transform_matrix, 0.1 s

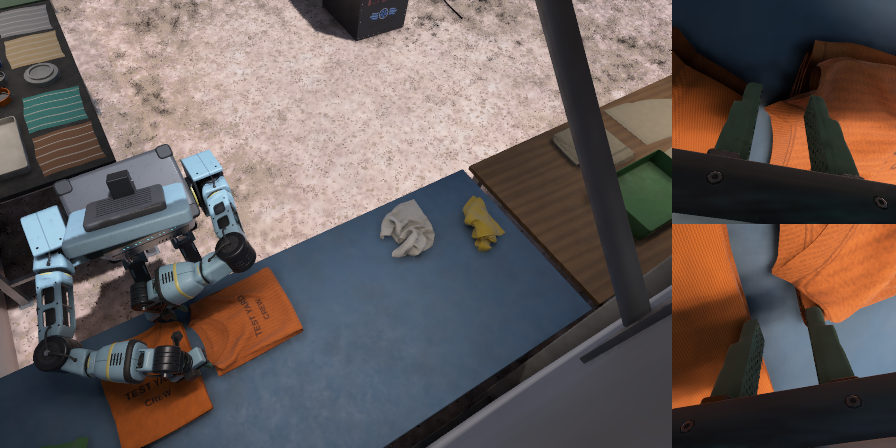R 565 -22 862, 0 32 -95, 0 95 32, 34. L 348 -18 862, 1 31 -95, 0 95 31, 34. Base. Camera 1091 51 2323, -45 33 -83, 52 85 6
right matrix: -1.000 0.004 0.005 0.565 0.005 0.949 0.316 -0.022 -0.003 0.316 -0.949 0.862; gripper: 0.034
left matrix: -1.000 -0.002 0.007 0.348 0.000 0.950 0.312 -0.018 -0.008 0.312 -0.950 0.862; gripper: 0.034
base: 0.000 0.000 0.000

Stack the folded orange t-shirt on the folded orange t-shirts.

right matrix: -1.000 0.006 -0.002 0.565 0.005 0.964 0.266 -0.028 0.003 0.266 -0.964 0.868
left matrix: -1.000 -0.002 0.009 0.347 0.000 0.965 0.262 -0.024 -0.009 0.262 -0.965 0.868
